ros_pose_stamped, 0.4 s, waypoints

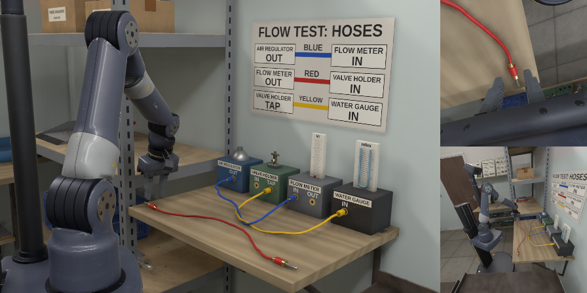R 256 371 913, -11 23 -97, -90 -43 0, 34. Base. Camera 82 -961 1345, 26 94 -21, 96 -27 1
pose: {position: {x: 0.2565, y: 0.3711, z: 0.9126}, orientation: {x: -0.838, y: 0.530, z: 0.108, w: 0.070}}
gripper: {position: 0.0345}
base: {forward: 0.0000, left: 0.0000, turn_left: 0.000}

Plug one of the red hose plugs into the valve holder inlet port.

pose: {position: {x: 0.2534, y: 0.3806, z: 0.8747}, orientation: {x: -0.838, y: 0.529, z: 0.112, w: 0.068}}
base: {forward: -0.0001, left: 0.0000, turn_left: 0.000}
